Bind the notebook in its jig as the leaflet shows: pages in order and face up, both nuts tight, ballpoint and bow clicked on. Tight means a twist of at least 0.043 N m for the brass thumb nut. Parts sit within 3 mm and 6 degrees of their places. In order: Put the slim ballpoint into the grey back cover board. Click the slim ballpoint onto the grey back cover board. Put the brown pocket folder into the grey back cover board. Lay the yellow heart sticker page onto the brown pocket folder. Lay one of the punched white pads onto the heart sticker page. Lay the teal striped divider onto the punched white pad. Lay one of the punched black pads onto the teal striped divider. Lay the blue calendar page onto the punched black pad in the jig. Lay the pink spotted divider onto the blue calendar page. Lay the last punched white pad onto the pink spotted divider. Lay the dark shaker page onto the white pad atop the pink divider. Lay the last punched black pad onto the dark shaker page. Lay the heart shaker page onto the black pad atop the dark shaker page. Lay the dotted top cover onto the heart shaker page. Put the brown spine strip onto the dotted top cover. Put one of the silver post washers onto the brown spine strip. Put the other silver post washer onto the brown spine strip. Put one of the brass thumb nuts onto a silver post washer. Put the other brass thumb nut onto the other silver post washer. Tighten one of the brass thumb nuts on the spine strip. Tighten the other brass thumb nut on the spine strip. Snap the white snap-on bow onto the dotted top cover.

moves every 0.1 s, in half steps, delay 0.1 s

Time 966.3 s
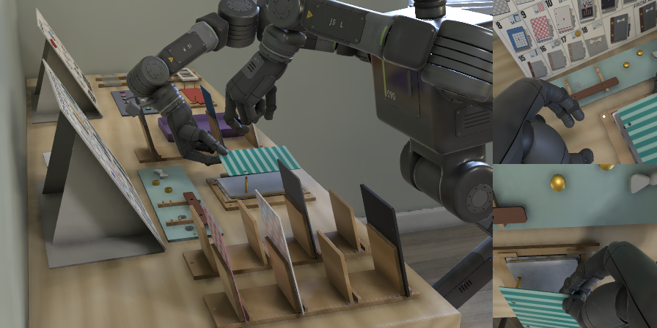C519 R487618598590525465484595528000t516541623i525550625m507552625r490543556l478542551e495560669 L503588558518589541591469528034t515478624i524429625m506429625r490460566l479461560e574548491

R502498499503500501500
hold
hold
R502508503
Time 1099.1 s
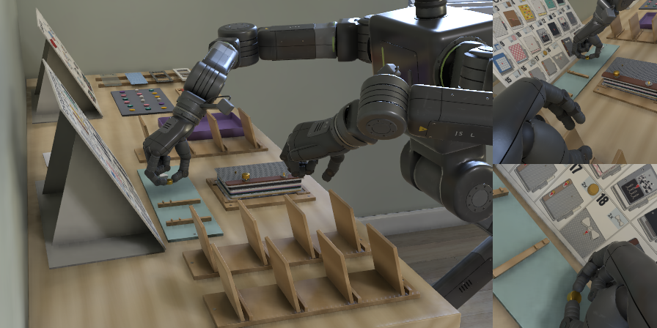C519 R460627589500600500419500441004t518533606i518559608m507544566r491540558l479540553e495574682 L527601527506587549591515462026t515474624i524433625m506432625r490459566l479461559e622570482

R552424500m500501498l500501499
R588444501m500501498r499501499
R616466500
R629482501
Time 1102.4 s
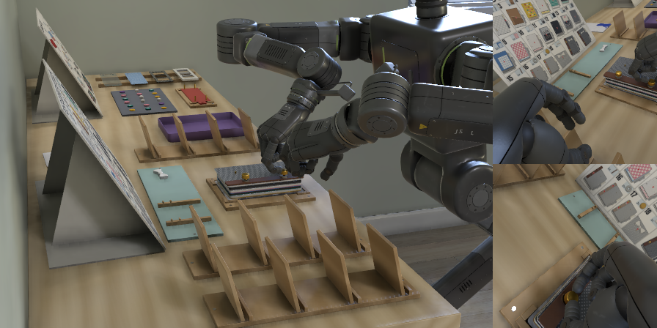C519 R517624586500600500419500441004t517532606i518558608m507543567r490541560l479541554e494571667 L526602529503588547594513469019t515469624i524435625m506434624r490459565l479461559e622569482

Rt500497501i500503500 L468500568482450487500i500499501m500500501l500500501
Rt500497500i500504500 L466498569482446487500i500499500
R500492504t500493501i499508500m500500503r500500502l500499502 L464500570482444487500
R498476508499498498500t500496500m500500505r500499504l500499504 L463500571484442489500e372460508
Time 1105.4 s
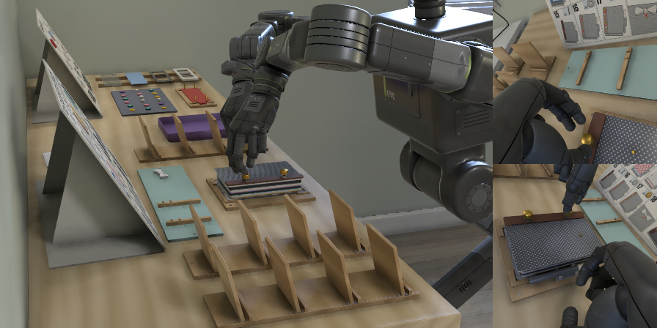C519 R505620624528595485454499411016t518525607i517568608m507544574r490541566l478539559e520573729 L499617579500600500548500588023t515472624i524434626m506434625r490459566l479461560e536547530

Rt541530497i501546506m497524543r499504529l500499513
Rt545547484i504562492m497576545r495542553l493518539
Rt525556471i508549485m499605509r489595532l482560538
Rt500550468i508524486m501581482r490595500l480580510
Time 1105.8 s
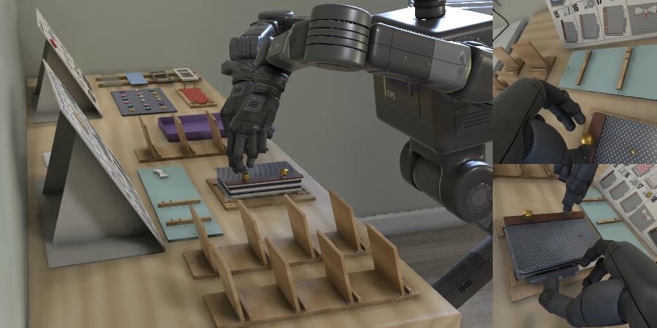C519 R505620624528595485454499411033t566562600i519626610m503594627r486562614l477547590e520573729 L499617579500600500548500588023t515472624i524434626m506434625r490459566l479461560e536547531

Rt488531480i506509492r499559478l485559488
Rt490514491i503504496m500503497r503511492l497522488
Rt495500503i502496504m500481513r503492506l500506495
Rt494489513i503487512m500425519r504449519l503484510
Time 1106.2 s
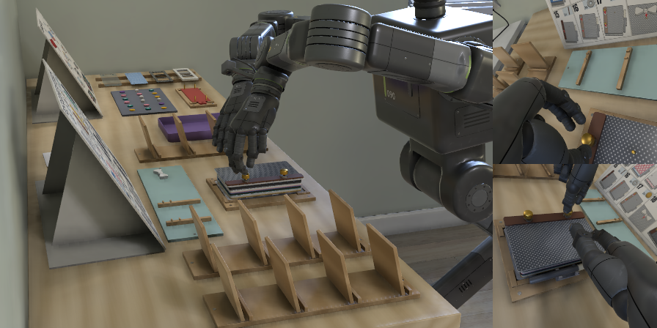C519 R505620624528595485454499411028t559603574i526641599m504649606r483638604l458618590e520573729 L499617579500600500548500588023t515472624i524434626m506434625r490459566l479461560e536547531

Rt486482518i502475519m501397481r506409494l512440510
Rt477481514i502479514m501420445r506414454l518421478
Rm501466448r506455442l514444454
Ri500491504r501491462l509482458
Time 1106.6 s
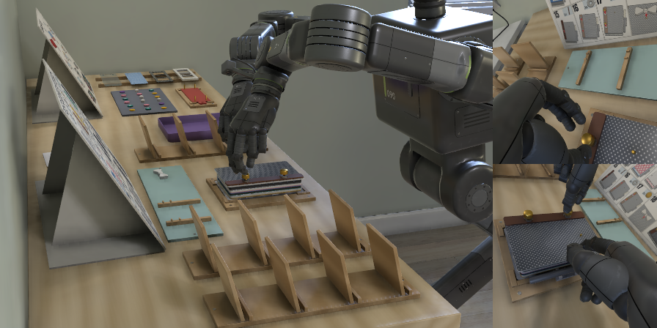C519 R505620624528595485454499411000t539583594i529616618m505541580r490539583l473543585e520573729 L499617579500600500548500588023t515472624i524434626m506434625r490459566l479461560e536547531

Rm500500493r500500487l503499484
Rt499498501m500501494r500500495l501501495
R503504498m500501496l500500498 L502502499
R503520498t499498500 L502510499
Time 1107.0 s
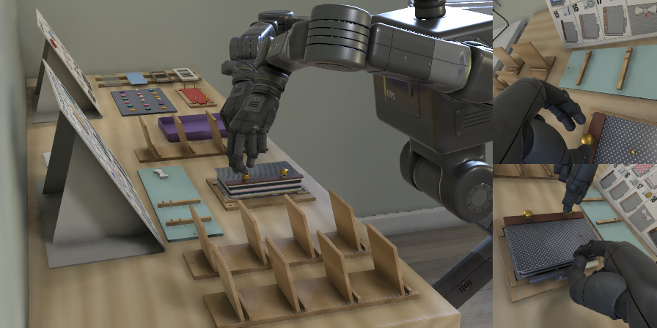C519 R505620624528595485454499411000t533580594i529610621m505540565r490537559l478538556e520573729 L499617579500600500548500588023t515472624i524434626m506434625r490459566l479461560e536547531

R502536499l500500499 L504518500
R502544499 L504522500
R502540499 L503518501
R503530498 L503508501
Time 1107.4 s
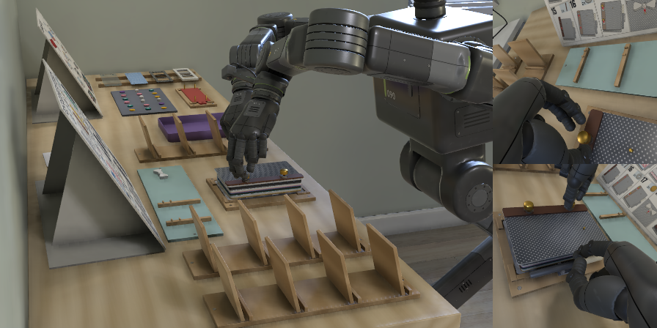C519 R505627624528595485454500411000t533578594i529610621m505540564r490537559l478538555e520576729 L499621579500600500548500588023t515472624i524434626m506434625r490459566l479461560e535550531

R504518500
hold
hold
R502504499i499499501
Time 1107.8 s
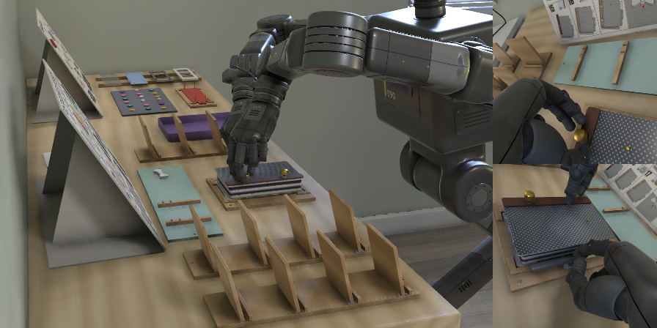C519 R505630624527595484454498411000t532578594i530611621m505540564r490537559l478538555e520577729 L499621580500600500548500588023t515472624i524434626m506434625r490459566l479461560e535550531

hold
Ri498498501 Lt500498500i500503500m500503500
Lt500496500i500506500m500505500
Ri497498501 Lt500496500i500506500m500505500
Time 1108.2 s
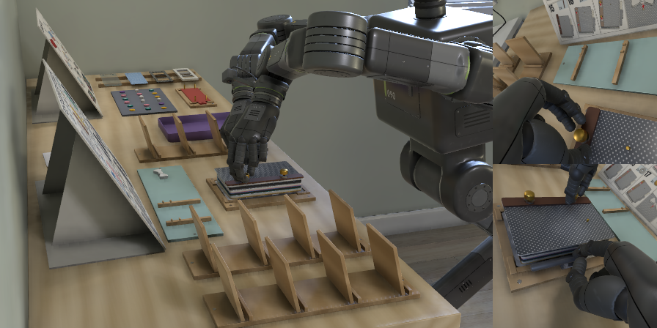C519 R504630624527595484454498411000t533578594i530611621m505540564r490537559l478538555e520577729 L499621580500600500548500588021t515471624i524436626m506436625r490459566l479461560e535550531

Lt500496501i500506500m500505500
Ri497497501 Lt500497501i500506500m500505500
Lt500496500i500506500m500505500
Ri497497501 Lt500498499i500501499m500506499
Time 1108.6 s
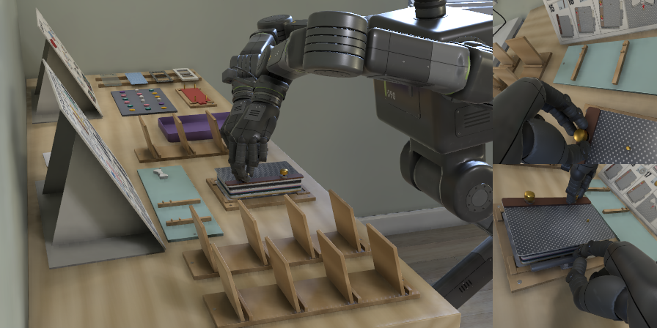C519 R504630624527595484454498411000t532578594i530611621m505540564r490537559l478538555e520577729 L499621580500600500548500588011t515468625i524442626m506442626r490459566l479461560e535550531

Lt500494499i499504499m500502499r500500499
Lt501489497i498506498m500503498r500500498l500500498
Ri497497502 Lt501487496i498507497m500504497r500500497l501500497
L502498499500504500500r500500497
Ri496496502 L502498499500522500500r500500497l501499497
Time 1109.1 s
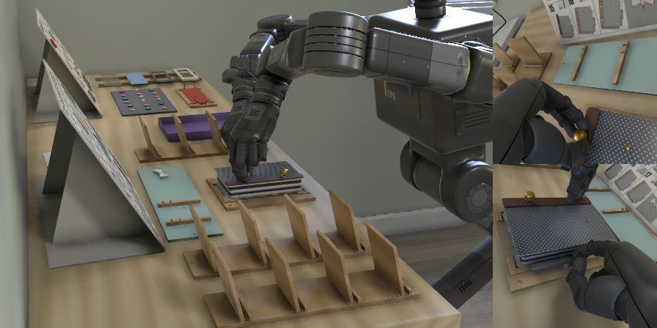C519 R504630624527595483454498411000t532578594i529611621m505540564r490537559l478538555e520577729 L499621580500600500548500588008t515466625i524443626m507443625r491459564l479461557e535550531

L501498497500546500500t501490497i499507498r499500497
Ri496497501 L501498497500576500500r499500497l500500498e530486447
L501498497500600500500r500500497l500500498
L502498499500612500500t501488496l500500498e559488410
